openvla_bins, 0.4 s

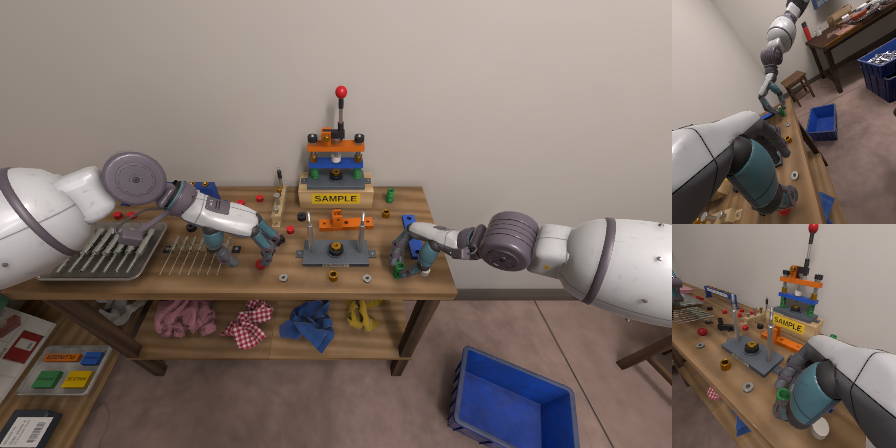R 161 101 700, -41 69 59, -34 -72 61, 15, tips 22 38 153, 34 73 155, 9 74 154. L -186 71 603, 6 68 73, -98 17 -8, 47, tips 21 -24 153, 34 -92 154, 9 -92 154. Base. Head 0 46. Camera 620, 0 -69 -72

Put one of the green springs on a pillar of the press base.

127 124 123 128 128 128 2 128 128 128 128 128 128 128 128 128 128 128 128 128 128 128 101 128 128 128 128 128 128 128 128 128 128 128 128 128 128
